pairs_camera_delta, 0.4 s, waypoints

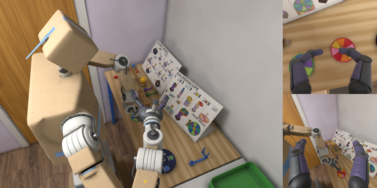R 35 4 806, -2 -65 76, 97 16 16, 126, tips 0 -74 146, 0 74 147. L 53 190 1282, 55 49 68, 22 69 -69, 39, tips 0 31 132, 0 -25 130. Base. Camera 1098, 2 -71 -70

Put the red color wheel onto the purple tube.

R: position x=+0 y=+0 z=+0 rotation rx=+0.0 ry=+0.0 rz=-0.1 | L: position x=+18 y=+57 z=-3 rotation rx=-0.5 ry=+4.8 rz=+3.9 grip=-3 thumb thumb_x=+0 thumb_y=-4 thumb_z=-2 index index_x=+0 index_y=-1 index_z=+0
